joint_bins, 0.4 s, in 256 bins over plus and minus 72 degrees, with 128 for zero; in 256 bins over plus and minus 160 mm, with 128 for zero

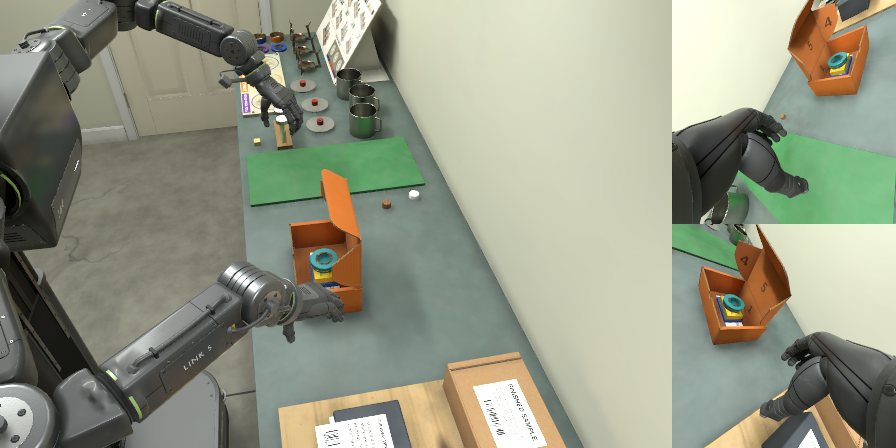R joints 64 70 -73 112 74 -49 9, 504 -246 183, 1 1 -100, 82 57 1, 62, tips 12 2 105, 18 76 105, 3 76 105, -11 77 102, -23 78 91. L joints 104 79 -119 106 98 -37 -15, 495 338 183, 1 -1 -100, -81 58 -2, 62, tips 13 -2 104, 18 -76 105, 3 -76 105, -11 -77 102, -23 -77 91. Torso joints 831. Base. Camera 487 -756 889, 9 72 -69, 99 -14 -2

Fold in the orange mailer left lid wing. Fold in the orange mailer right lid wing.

120 123 133 119 150 154 102 196 128 128 128 128 128 128 128 128 128 128 128 128 128 128 128 106 119 147 120 174 146 81 195 128 128 128 128 128 128 128 128 128 128 128 128 128 128 128 128 128 128 128
